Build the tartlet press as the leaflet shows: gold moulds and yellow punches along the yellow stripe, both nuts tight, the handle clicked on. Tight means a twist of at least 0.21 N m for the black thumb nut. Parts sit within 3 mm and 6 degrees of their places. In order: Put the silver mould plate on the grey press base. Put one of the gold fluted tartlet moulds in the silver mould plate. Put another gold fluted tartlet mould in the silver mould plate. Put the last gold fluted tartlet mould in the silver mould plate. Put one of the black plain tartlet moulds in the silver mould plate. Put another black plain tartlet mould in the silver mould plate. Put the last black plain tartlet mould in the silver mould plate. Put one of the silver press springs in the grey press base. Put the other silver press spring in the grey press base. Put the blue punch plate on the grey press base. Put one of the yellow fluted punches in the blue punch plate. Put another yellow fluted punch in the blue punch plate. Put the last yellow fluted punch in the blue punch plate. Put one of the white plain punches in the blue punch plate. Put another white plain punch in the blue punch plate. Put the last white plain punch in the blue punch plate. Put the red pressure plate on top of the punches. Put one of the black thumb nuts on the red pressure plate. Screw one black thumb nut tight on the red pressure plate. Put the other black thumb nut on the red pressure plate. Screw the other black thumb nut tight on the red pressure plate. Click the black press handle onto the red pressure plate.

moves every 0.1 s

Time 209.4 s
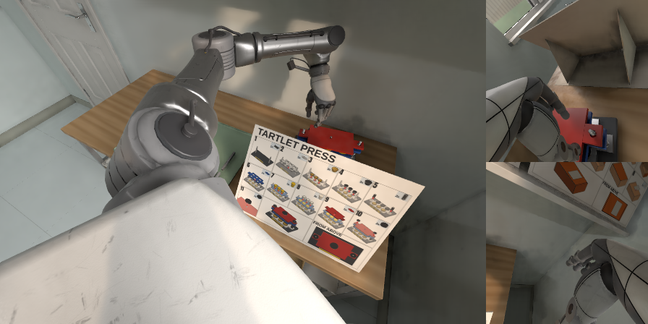C553 R615527290500600500585500553104t509490633i525612635m507613635r489613631e625503199 L564623391500600500469500595026t514478634i517420635m507453579r489456571e482561380 E558553

L480502506499481500500t500500501m500500501
L481502506499481500500r500500501
L481502505500480499500
L481502505500481499500t500499500
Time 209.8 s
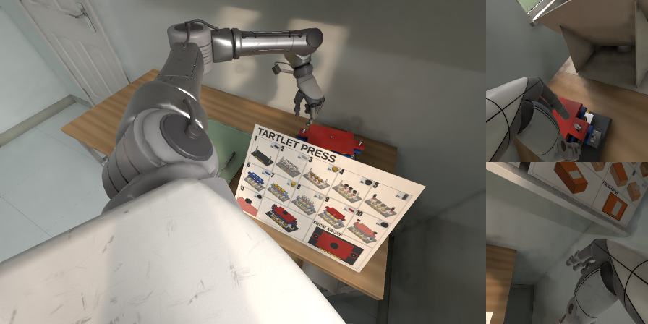C553 R616527290500600500585500553104t509490633i525612635m507613635r489613631e625503199 L555624394500600500440500580026t514479635i517420636m507453580r489456571e468557380 E558553

L480502505500481500500
L480502506500481500500
L481502506500480500500
L481502505500481499500
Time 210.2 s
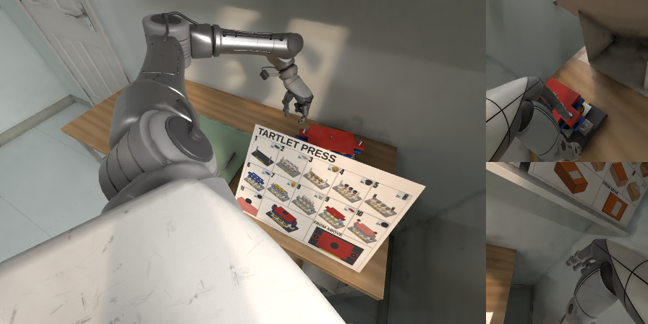C553 R616527290500600500585500553104t509490633i525612635m507613635r489613631e625503199 L548625397500600500420500560025t514478634i517420636m507453580r489456571e455552378 E558553

L481502505500481499500e478484495
L480502505500481500500
L481502505500481500500
L481502505500481500500
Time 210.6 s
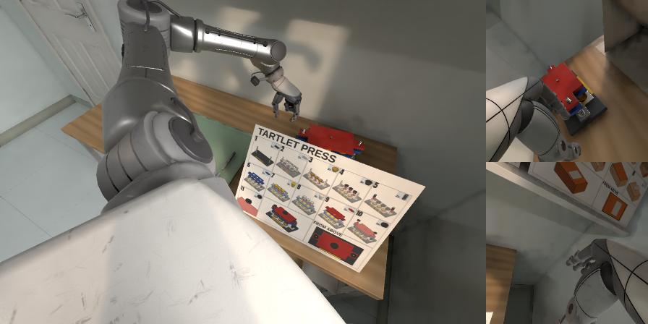C553 R616527290500600500585500553104t509490633i525612635m507613635r489613631e625503199 L540627399500600499408500539025t514478634i517420636m507453580r489456571e446545376 E558553

L481502506501481500500
L480502506501481500500
L480502505500480499500
L481502505500480499500
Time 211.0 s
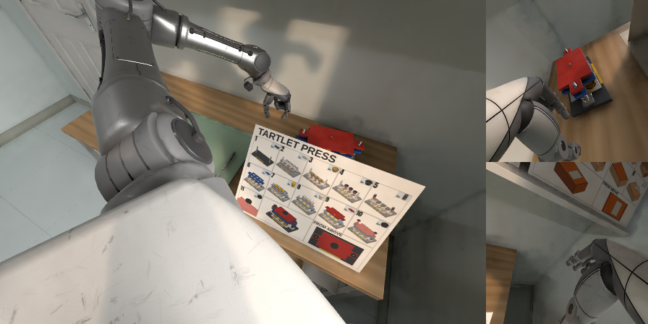C553 R616527290500600500585500553104t509490633i525612635m507613635r489613631e625503199 L531628403500600499400500507025t514478634i517420636m507453580r489456571e438538372 E558553

L481503506501481500500
L481502506501481500500
L481502506501481500500
L481502505500480500500
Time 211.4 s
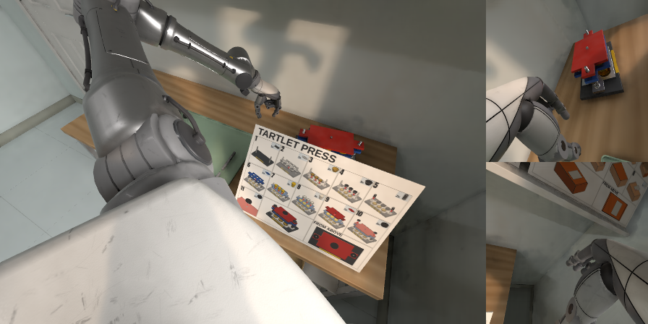C553 R616527290500600500585500553104t509490633i525612635m507613635r489613631e625503199 L524630406500600500402500480025t514478634i517420636m507453580r489456571e433532369 E558553

L481502505500480500500
L480503505500481500500
L481503505501481499500
L482502505501480499500
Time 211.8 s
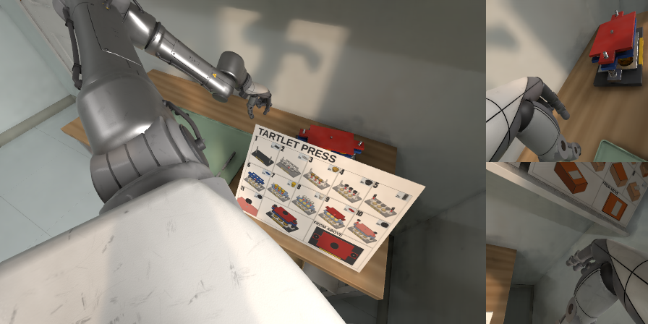C553 R616527290500600500585500553104t509490633i525612635m507613635r489613631e625503199 L517631409500600500410500456025t514478634i517420636m507453580r489456571e429529366 E558553

L481502505500480499500
L481502506500481499500
L481503506500481500500
L481502505500480500500
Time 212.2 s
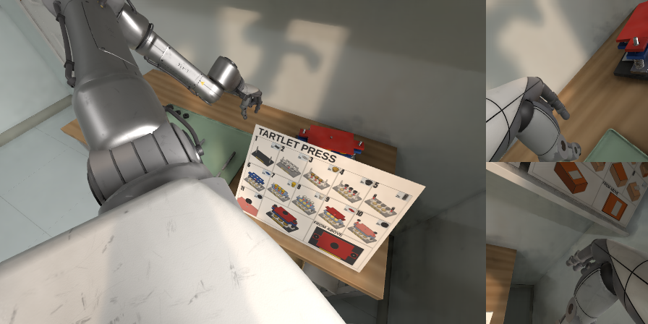C553 R616527290500600500585500553104t509490633i525612635m507613635r489613631e625503199 L508633412500600500429500430025t514478634i517420636m507453580r489456571e427528365 E558553

L480502505500480500500
L480502505501481500500
L480502505501481500500
L480502505500480500500
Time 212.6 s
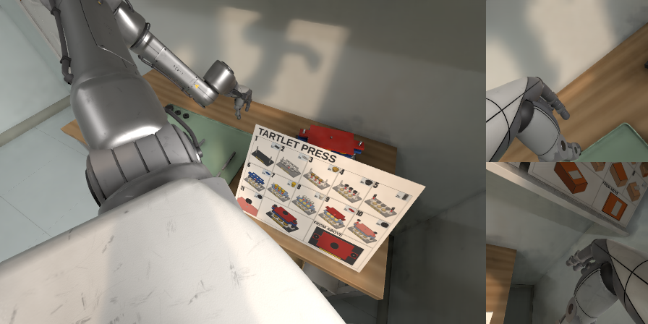C553 R616527290500600500585500553104t509490633i525612635m507613635r489613631e625503199 L500634415500600500451500413025t514478634i517420636m507453580r489456571e427525364 E558553

L480502505500480500500
L481502505500481501500
L481502505500481501500
L481502505500481500500
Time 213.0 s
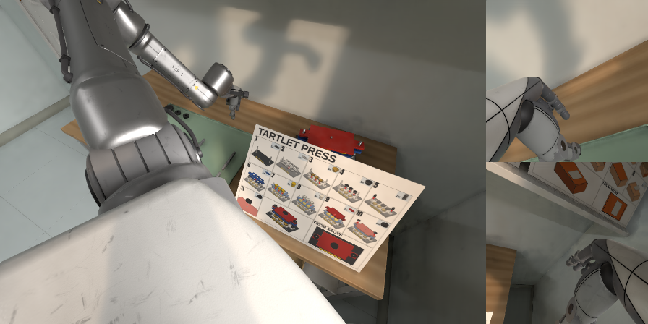C553 R616527290500600500585500553104t509490633i525612635m507613635r489613631e625503199 L492636418500600500478500402025t514478634i517420636m507453580r489456571e427525364 E558553

L480502506501481500500
L480501506501481501500
L481502505500481501500
L482502505500480501500
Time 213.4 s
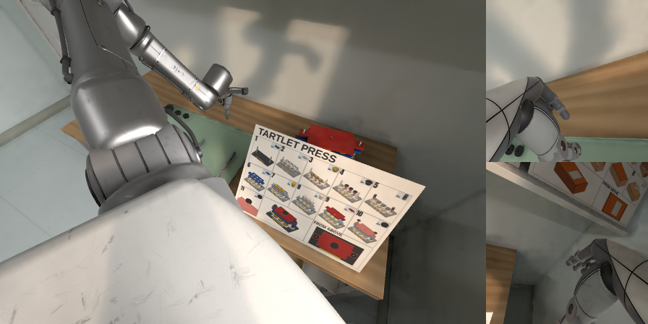C553 R616527291500600500585500553104t509490633i525612635m507613635r489613631e625503199 L484637421500600500506500400025t514478634i517420636m507453580r489456571e427526364 E558553

L481502506500480501500
L481502506501481501500
L481502505501481500500
L481502505500481500500
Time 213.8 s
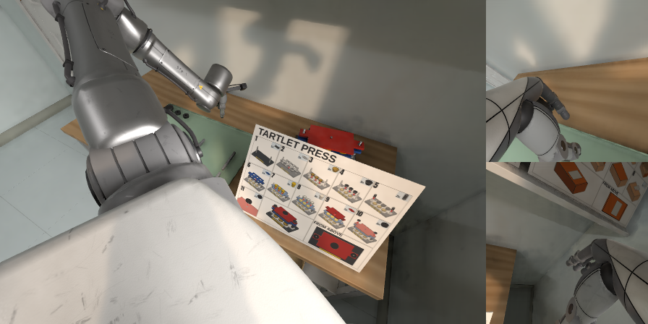C553 R616527290500600500585500553104t509490633i525612635m507613635r489613631e625503199 L476638424501600500534500406025t514478634i517420636m507453580r489456571e427528364 E558553

L481502505500481501500
L481502506500480501500
L481502506500480501500
L482501506500481500500
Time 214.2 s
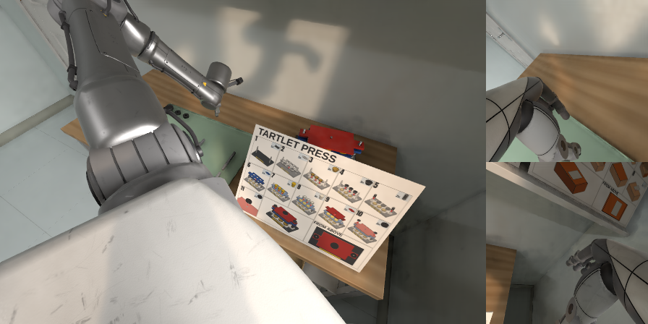C553 R616527290500600500585500553104t509490633i525612635m507613635r489613631e625503199 L468640427500600500560500420025t514478634i517420636m507453580r489456571e427532365 E558553

L482502505500481500500
L481502505500481501500
L481502505500481501500
L481502506501481501500
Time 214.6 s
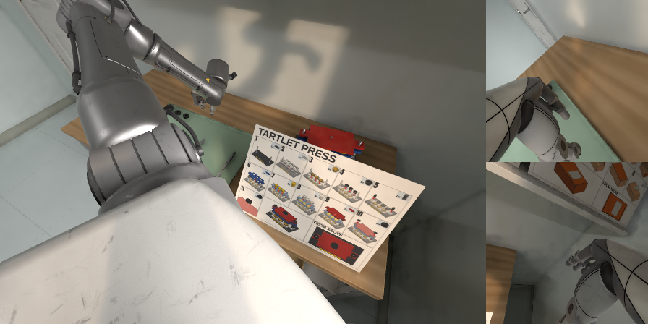C553 R616527290500600500585500553104t509490633i525612635m507613635r489613631e625503199 L460641430500600500579499439025t514478634i517420636m507453580r489456571e427535366 E558553

L481502506501480501500
L480501506500480501500
L481502505500481500500
L481501506500481500500
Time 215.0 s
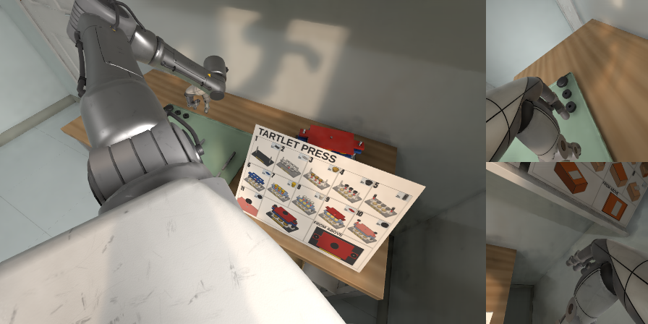C553 R616527290500600500585500553104t509490633i525612635m507613635r489613631e625503199 L452643433501600500593499464025t514478634i517420636m507453580r489456571e427540367 E558553

L481502506500481501500e507513505
L481502506500481501500e507515505
L482501506500481501500
L480502505500480501500
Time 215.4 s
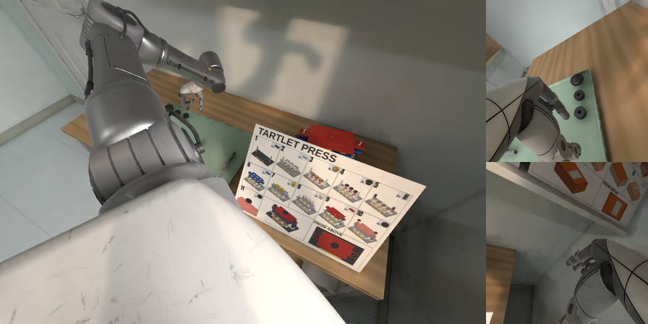C553 R616527290500600500585500553104t509490633i525612635m507613635r489613631e625503199 L444643436500600499600500492025t514478634i517420636m507453580r489456571e429545369 E558553

L481502505501481500500
L481503505501481500500
L481504506500481501500
L481507505500481501500
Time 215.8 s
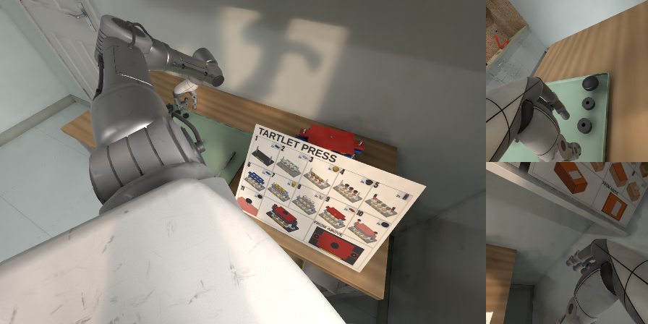C553 R616527290500600500585500553104t509490633i525612635m507613635r489613631e625503199 L436646439500600500598500520025t514478634i517420636m507453580r489456571e432552370 E558553

L483511505500483500500
L486516504500486500500
L491514502501491501500
L496507499501496501500
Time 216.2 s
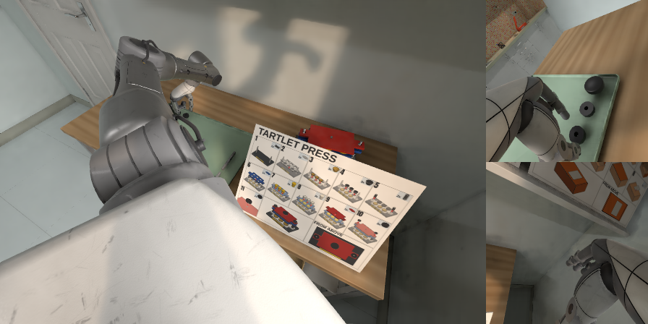C553 R616527290500600500585500553104t509490633i525612635m507613635r489613631e625503199 L431652440500600500593500538025t514478634i517420636m507453580r489456571e437563371 E558553

hold
hold
hold
L501504499
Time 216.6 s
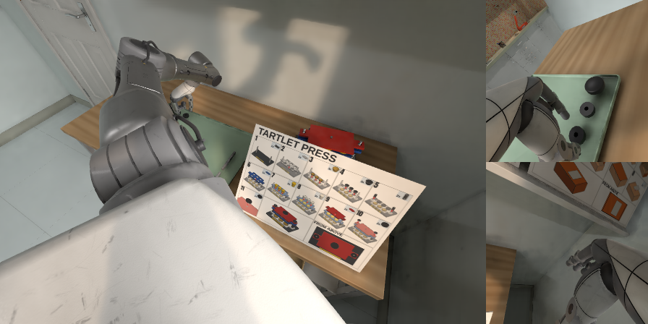C553 R616527290500600500585500553104t509490633i525612635m507613635r489613631e625503199 L431652441500600500593500538025t514478634i517420636m507453580r489456571e437563371 E558553

L502510499t501497500i500502500
L501512499t501494500i500506500
L500511498t502491500i500509500
Lt501495500i500510500
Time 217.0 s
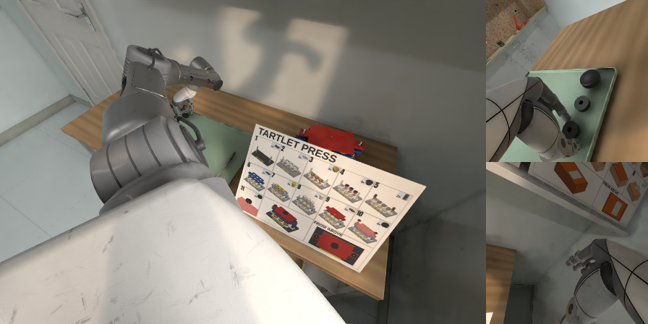C553 R616527290500600500585500553104t509490633i525612635m507613635r489613631e625503199 L432657440500600500593500538017t515472634i517426636m507453580r489456571e439567371 E558553

Lt501495500i500506500
L500499498t500497499i500503499
Lt501491497i501507497m500500498r500500498
L501497498t501486496i501513496m500500496r500500497
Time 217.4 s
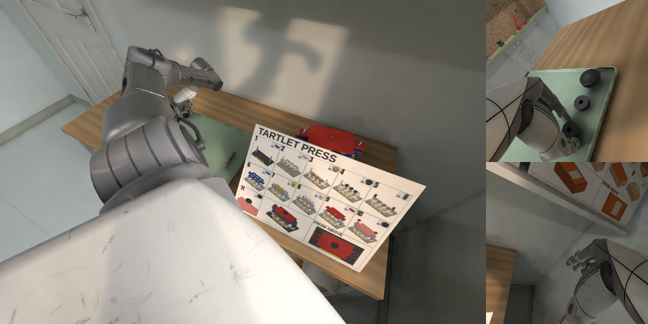C553 R616527290500600500585500553104t509490633i525612635m507613635r489613631e625503199 L432657440500600500593500538013t515470634i517429635m507453579r489456570e439568371 E558553

L506489496500502500500t501485496i502514496r500500497
L514480493500505500500t501486496m500500497r500500497
L528479487500510500500t501486496m500500497r500500497
L542483482500515500500t501486496m500500497r500500497
